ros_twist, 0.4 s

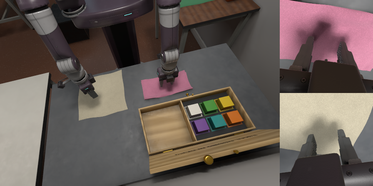R 442 -200 871, -1 0 -100, 95 31 -1, 44. L 456 190 805, 0 0 -100, -3 -100 0, 48. Base. Camera 837 27 1475, -47 1 -88, 21 97 -10

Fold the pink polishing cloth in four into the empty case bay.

right_twist: {linear: {x: 0.000, y: 0.000, z: 0.000}, angular: {x: 0.00, y: 0.00, z: 0.00}}
right_gripper: {position: 0.044}
left_twist: {linear: {x: 0.004, y: -0.007, z: -0.017}, angular: {x: 0.00, y: 0.00, z: 0.01}}
left_gripper: {position: 0.048}
cmd_vel: {linear: {x: 0.000, y: 0.000}, angular: {z: 0.000}}
